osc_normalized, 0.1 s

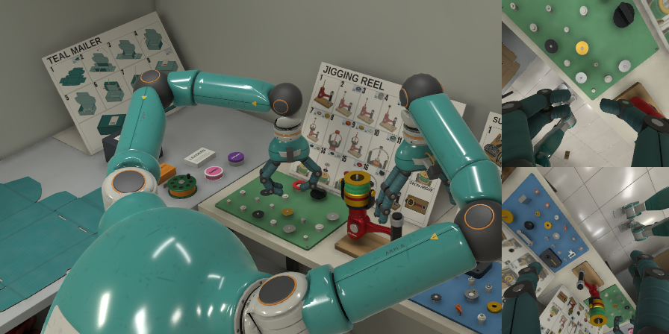R 482 -156 254, 1 0 -100, -90 43 0, 126, tips 0 -75 146, 12 74 147, -12 74 147. L 486 216 115, 0 0 -100, 79 -61 0, 38, tips 0 28 130, 12 -27 131, -12 -27 131. Base. Camera -536 -1011 1153, 51 69 -52, 77 -63 -8

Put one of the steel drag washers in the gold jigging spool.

[0.000, 0.000, 0.000, 0.000, 0.000, 0.000, -1.00, 0.000, 0.000, 0.000, 0.000, 0.000, 0.000, 0.000, 0.000, 0.000, -0.007, 0.013, -0.116, 0.000, 0.000, 0.000, 0.40, 0.000, 0.000, 0.000, 0.000, 0.000, 0.000, 0.000, 0.000, 0.000, 0.000, 0.000, 0.000]
